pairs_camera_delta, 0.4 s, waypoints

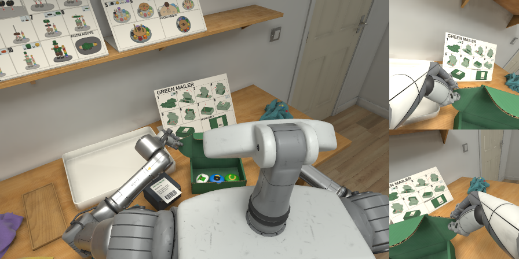R 253 47 1194, -69 37 62, 38 -54 75, 0, tips 17 42 134, 24 57 135, 7 59 136, -11 56 132. L -67 60 1187, 69 31 65, 46 51 -73, 0, tips 17 -43 134, 24 -57 134, 7 -59 137, -11 -51 131. Base. Camera 1780, -2 -78 -62

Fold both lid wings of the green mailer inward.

R: position x=-3 y=+5 z=-7 rotation rx=+0.2 ry=+6.6 rz=+4.8 thumb thumb_x=+0 thumb_y=+10 thumb_z=-3 index index_x=+0 index_y=-2 index_z=-1 middle middle_x=-1 middle_y=-4 middle_z=-2 ring ring_x=+0 ring_y=-4 ring_z=-2 | L: position x=+4 y=+5 z=-8 rotation rx=+0.1 ry=-6.8 rz=-5.1 thumb thumb_x=+1 thumb_y=-10 thumb_z=-4 index index_x=-1 index_y=+3 index_z=-1 middle middle_x=-1 middle_y=+8 middle_z=-4 ring ring_x=+0 ring_y=+0 ring_z=+0
